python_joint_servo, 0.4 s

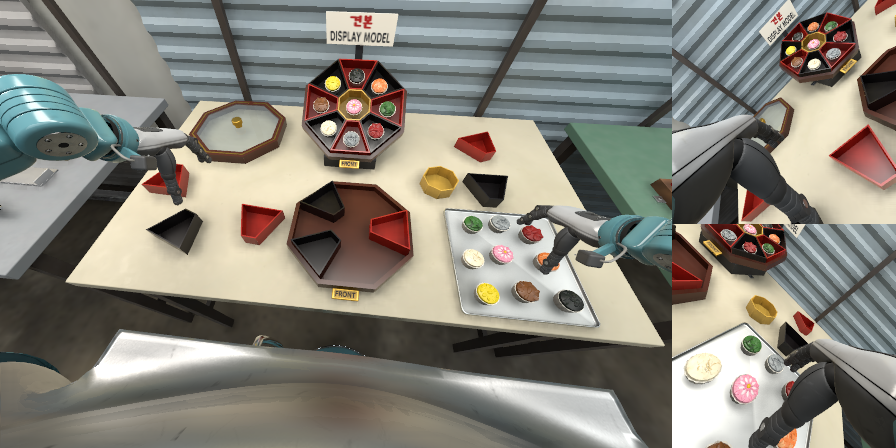R joints 21 92 -40 125 47 -41 52, 408 -391 84, 0 1 -100, 100 5 0, 96, tips 15 -11 123, 21 105 124, 4 105 125. L joints 59 83 -55 129 60 -65 47, 437 342 173, 0 0 -100, -100 5 0, 96, tips 15 12 123, 21 -106 124, 4 -106 125. Torso joints 336. Base. Head 6 57. Camera 128 8 528, 54 6 -84, 11 -99 0
right.servo_j([0.372, 1.611, -0.694, 2.183, 0.822, -0.710, 0.905])
right.gripper.move(0.096)
right.move_thumb(0.015, -0.011, 0.123)
right.move_index(0.021, 0.105, 0.124)
right.move_middle(0.004, 0.105, 0.125)
left.servo_j([1.034, 1.447, -0.957, 2.252, 1.039, -1.132, 0.825])
left.gripper.move(0.096)
left.move_thumb(0.015, 0.012, 0.123)
left.move_index(0.021, -0.106, 0.124)
left.move_middle(0.004, -0.106, 0.125)
torso.move(0.336)
base.move(0.000, 0.000, 0.000)
head.move(0.107, 1.000)

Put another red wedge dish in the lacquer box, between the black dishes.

right.move_thumb(0.015, -0.012, 0.123)
left.servo_j([0.997, 1.455, -0.973, 2.121, 1.065, -1.025, 0.711])
